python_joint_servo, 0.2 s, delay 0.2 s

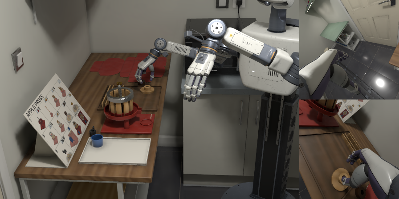R joints -50 26 85 94 75 -74 -33, 71 -718 89, 1 0 -100, 87 -50 1, 49, tips 15 15 124, 24 79 125, 6 79 125, -10 40 66, -21 39 59. L joints 102 1 -69 68 59 -98 61, 621 -71 417, 0 0 -100, -100 0 0, 96, tips 15 12 123, 21 -106 124, 4 -106 125, -13 -107 122, -28 -104 102. Torso joints 721. Base. Camera 1753 583 1059, -71 -54 -46, -59 81 -4
right.servo_j([-0.872, 0.460, 1.491, 1.641, 1.311, -1.287, -0.580])
right.gripper.move(0.049)
right.move_thumb(0.015, 0.015, 0.124)
right.move_index(0.024, 0.079, 0.125)
right.move_middle(0.006, 0.079, 0.125)
right.move_ring(-0.010, 0.040, 0.066)
right.move_little(-0.021, 0.039, 0.059)
left.servo_j([1.786, 0.019, -1.207, 1.196, 1.037, -1.712, 1.058])
left.gripper.move(0.096)
left.move_thumb(0.015, 0.012, 0.123)
left.move_index(0.021, -0.106, 0.124)
left.move_middle(0.004, -0.106, 0.125)
left.move_ring(-0.013, -0.107, 0.122)
left.move_little(-0.028, -0.104, 0.102)
torso.move(0.721)
base.move(0.000, 0.000, 0.000)

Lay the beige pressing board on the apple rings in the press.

right.servo_j([-0.874, 0.457, 1.498, 1.564, 1.328, -1.277, -0.663])
